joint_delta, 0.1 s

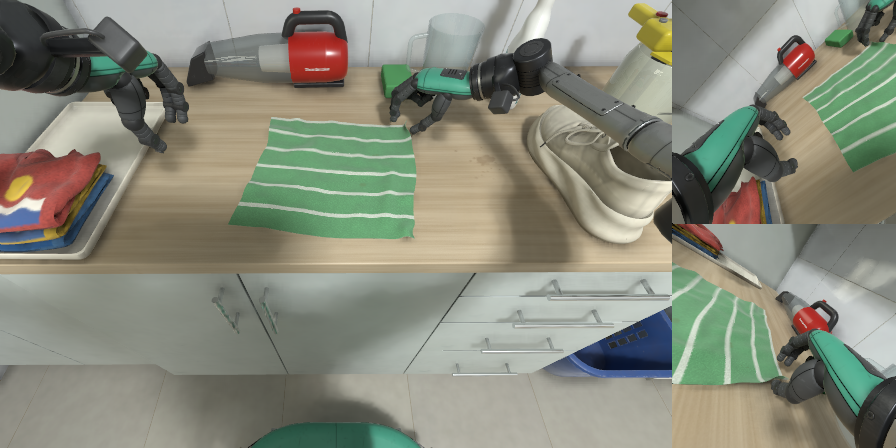R joints 77 31 -71 45 130 -55 -71, 679 -138 907, 13 38 -91, 44 80 40, 30, tips 15 24 124, 24 69 125, 6 70 125, -10 40 66, -22 39 59. L joints 63 72 -45 129 58 -73 45, 489 225 1030, 13 -2 -99, -98 14 -13, 38, tips 15 -20 124, 24 -74 125, 6 -74 125, -10 -41 66, -21 -39 59. Torso joints 248. Base. Head 0 46. Camera 131 0 1292, 60 0 -80, 0 -100 0

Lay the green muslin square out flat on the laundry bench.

R504516497525493505520504t500498500i500502500m500502500l500500500 L500501500500500500500501t500500500i500500500m500500500r500500499l500500500 B500500500
